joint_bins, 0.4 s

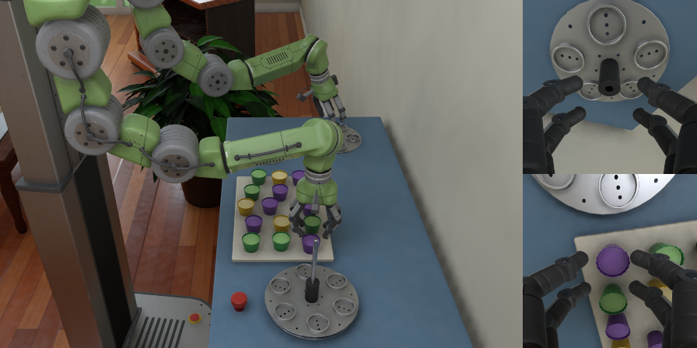R joints -13 2 47 52 136 125 -32, 533 -96 88, 0 0 -100, -100 0 0, 41, tips 18 -29 147, 18 29 147, -18 29 147, -18 -29 146. L joints 28 10 28 64 149 99 61, 571 460 91, 30 17 -94, -49 87 0, 54, tips 19 35 147, 18 -35 147, -18 -34 147, -18 34 147. Torso joints 808. Base. Camera 518 -1054 919, -9 81 -58, 99 12 0

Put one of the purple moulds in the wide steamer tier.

127 130 117 129 136 114 137 85 128 128 128 128 128 128 128 128 128 128 128 128 128 128 128 128 128 128 128 108 128 128 128 128 128 128 128 128 128 128 128 128 128 128 128 128
